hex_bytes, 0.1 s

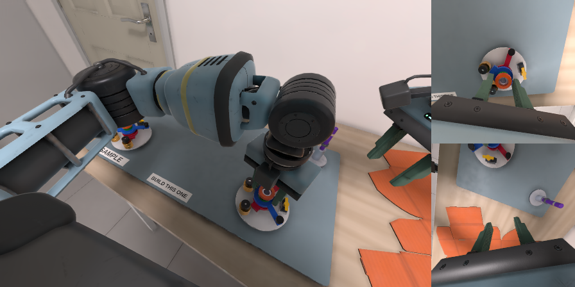R 300 248 178, 0 100 1, -9 -1 100, 46. L 108 338 177, 1 100 0, 68 0 -73, 41. Base. Head 22 47. Camera 414, 0 73 68, 100 0 0

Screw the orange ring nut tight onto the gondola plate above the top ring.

800800800800800800948800800800800801524A12800800800800800
